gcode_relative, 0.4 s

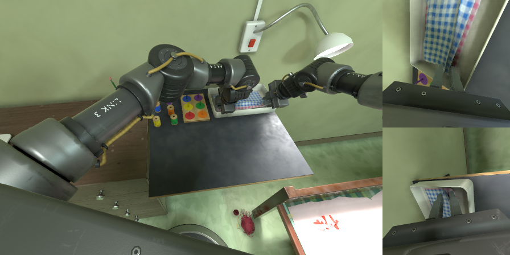R 774 -199 33, 49 19 -85, -79 -31 -53, 16. L 692 10 33, 50 19 -85, -79 -31 -53, 16. Base. Camera 124 17 563, 60 14 -78, 23 -97 0

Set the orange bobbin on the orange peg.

T1 G91 G1 X-15.8 Y-6.1 Z27.6
T2 G91 G1 X-15.1 Y-5.6 Z24.6
